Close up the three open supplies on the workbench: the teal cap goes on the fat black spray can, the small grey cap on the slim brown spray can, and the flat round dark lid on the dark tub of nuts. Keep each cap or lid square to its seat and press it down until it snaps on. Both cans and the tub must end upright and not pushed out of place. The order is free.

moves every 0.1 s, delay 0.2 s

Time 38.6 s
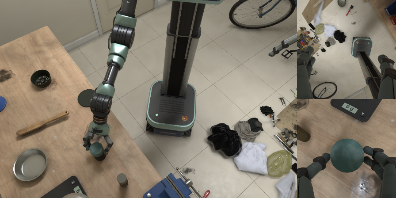C560 R449749331482582446405500531072t500455645i512544647m488544646e480681438 L634650379500600500401500516126t500575645i512426647m488426647e664558446

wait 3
R500492501t500496500i500504500m500504500
R499484503t500488500i500513500m500512500
R497475510t500482500i500521499m500520500
R494471519t500477500i500519500m500520501
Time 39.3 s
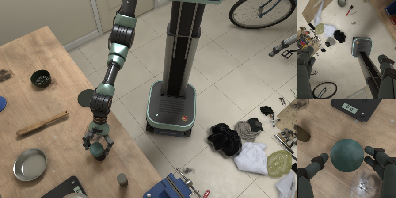C560 R449747331482582445405500531077t500452645i512546647m488547646e479682439 L634650379500600500401500516126t500575645i512426647m488426647e664558446

R493480528500504501500i500516499m500515500
R491492534500509501500i500510500m500509500
R488502542499511501500t500496500
R485506549499512502500t500499500m500502500
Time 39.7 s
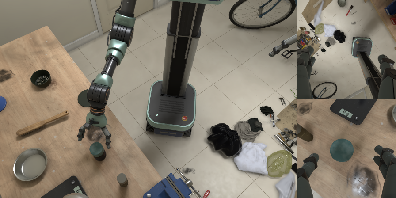C560 R446738340479582446406499535123t500429646i512569647m488569647e477688451 L634650379500600500401500516126t500575645i512426647m488426647e664558446

R485508552500511502500
R485508552500511501500
R484509554500511501500
R484508553500511502500
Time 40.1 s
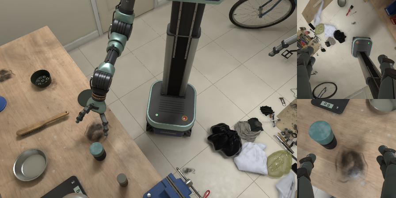C560 R441740361469581450414498550126t500427645i512572647m488572647e474694471 L634650379500600500401500516126t500575645i512426647m488426647e664558446

R484508553500511502500
R484508553500512501500
R485508552500511501500
R485508552500511502500
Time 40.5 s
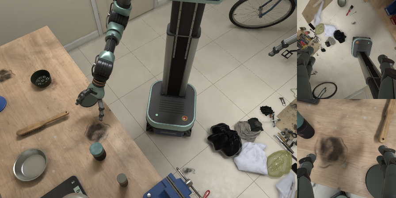C560 R434744384459580456423496564126t500427645i512572647m488572647e468694491 L634650379500600500401500516126t500575645i512426647m488426647e663558446

R486508548500511502500
R487507544500510501500
R490505532500507501500
R494503521500504501500
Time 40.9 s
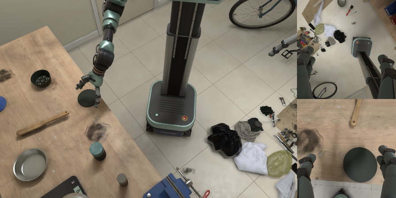C560 R428748405451579463435495576126t500427645i512572647m488572647e462688507 L634650379500600500401500516126t500575645i512426647m488426647e663558445

R498501510
hold
hold
hold
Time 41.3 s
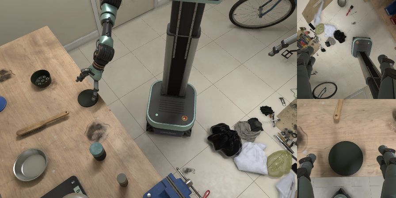C560 R426749413448578466439494579126t500427645i512572647m488572647e460686511 L634650379500600500401500516126t500575645i512426647m488426647e663558445

R499503500
R498509499
R495517497500501500500
R494523496
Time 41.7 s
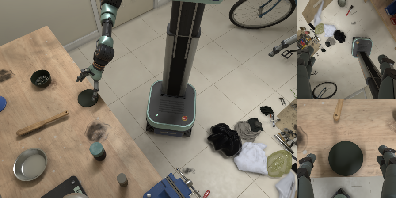C560 R426750413448578466439494579126t500427645i512572647m488572647e462687510 L634650379500600500401500516126t500575645i512426647m488426647e663558445

R496522497
R498520498500500499500
R499517500
R500516501500500500500
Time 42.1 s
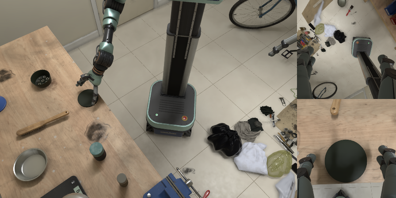C560 R423759411448578466440494580126t500427645i512572647m488572647e466690506 L634650379500600500401500516126t500575645i512426647m488426647e663558445

R500513501
R500510501
R500505501
R500503502
